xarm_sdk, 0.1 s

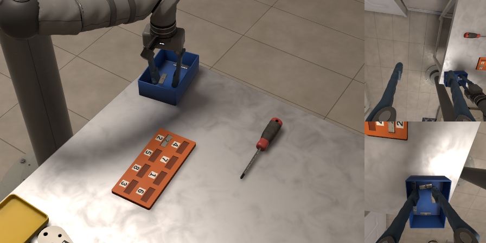R 459 173 846, 0 0 -100, -81 -59 0, 36. L 540 501 1102, 0 0 -100, 21 -98 0, 124. Camera 1371 -518 1886, -53 44 -73, 65 76 -2
right.set_servo_cartesian([459.3, 173.3, 845.9, 179.8, 0.2, -54.1])
right.set_gripper_position(247)
left.set_servo_cartesian([540.4, 501.0, 1101.5, -180.0, 0.0, 12.3])
left.set_gripper_position(850)

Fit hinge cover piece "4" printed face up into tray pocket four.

right.set_servo_cartesian([459.6, 174.2, 831.9, 180.0, 0.2, -54.6])
left.set_servo_cartesian([540.4, 500.9, 1101.5, -180.0, 0.0, 12.3])
